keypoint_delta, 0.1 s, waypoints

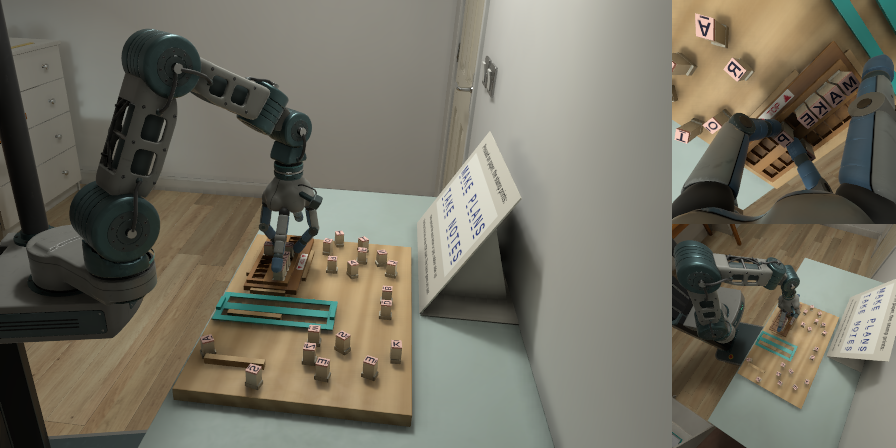R -83 566 1068, 0 100 0, -99 0 12, 17, tips 0 -18 157, 121 0 141, 0 18 158, -120 0 142. Base. Camera 635, 1 43 90, 100 -3 0

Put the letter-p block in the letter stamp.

R500499499504501500495501501t500499500i501500500m500500500r500500499 B500500500
